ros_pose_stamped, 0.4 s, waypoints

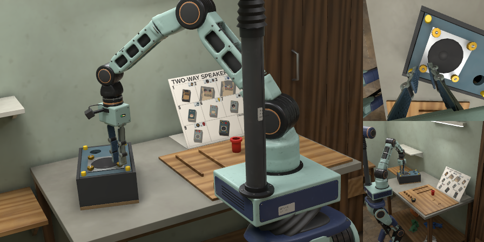R 443 328 147, 1 0 -100, 96 29 1, 26. Base. Camera -1165 812 796, 87 -39 -31, -43 -90 -7
pose: {position: {x: 0.4432, y: 0.3285, z: 0.1470}, orientation: {x: 0.595, y: 0.804, z: 0.003, w: 0.001}}
gripper: {position: 0.0256}
base: {forward: 0.0000, left: 0.0000, turn_left: 0.000}

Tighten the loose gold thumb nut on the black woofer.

pose: {position: {x: 0.4432, y: 0.3286, z: 0.1434}, orientation: {x: 0.229, y: 0.973, z: 0.003, w: 0.001}}
base: {forward: 0.0000, left: -0.0001, turn_left: 0.000}
